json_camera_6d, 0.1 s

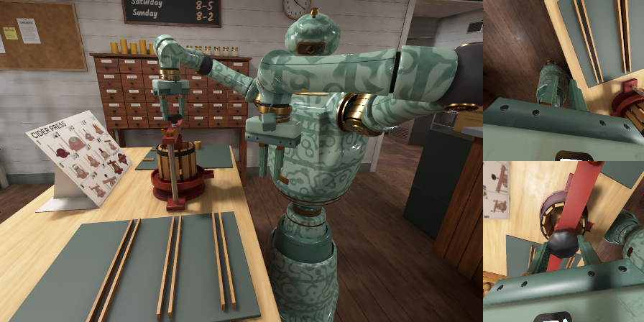R -238 -157 825, -2 93 36, 76 -22 62, 53. L 65 27 534, -2 93 36, -89 -18 42, 22. Base. Camera 442, 2 -93 -36
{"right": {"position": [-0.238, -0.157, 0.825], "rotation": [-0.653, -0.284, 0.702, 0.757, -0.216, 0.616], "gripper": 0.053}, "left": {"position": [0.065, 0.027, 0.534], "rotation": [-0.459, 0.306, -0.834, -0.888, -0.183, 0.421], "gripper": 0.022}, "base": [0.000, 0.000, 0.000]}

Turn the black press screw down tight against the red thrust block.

{"right": {"position": [-0.237, -0.157, 0.825], "rotation": [-0.288, -0.349, 0.892, 0.957, -0.083, 0.277], "gripper": 0.043}, "left": {"position": [0.065, 0.027, 0.535], "rotation": [-0.459, 0.306, -0.834, -0.888, -0.183, 0.421], "gripper": 0.022}, "base": [0.000, 0.000, 0.000]}
